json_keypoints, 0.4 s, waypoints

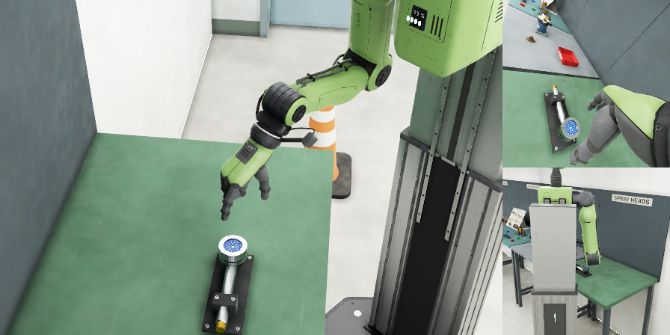R 367 -195 172, 0 0 -100, 99 -12 0, 58, tips 14 -3 125, 15 97 125, 6 44 74, -10 40 66. Camera 1124 596 1207, -53 -54 -65, -72 70 0
{"arm": {"points": [366.6, -195.0, 292.3, 328.1, -190.8, 172.2, 405.6, -200.2, 172.4], "thumb": [14.3, -3.0, 124.6], "index": [14.7, 96.6, 125.1], "middle": [6.3, 43.5, 74.3], "ring": [-9.9, 40.4, 66.4]}}

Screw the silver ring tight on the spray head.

{"done": true}
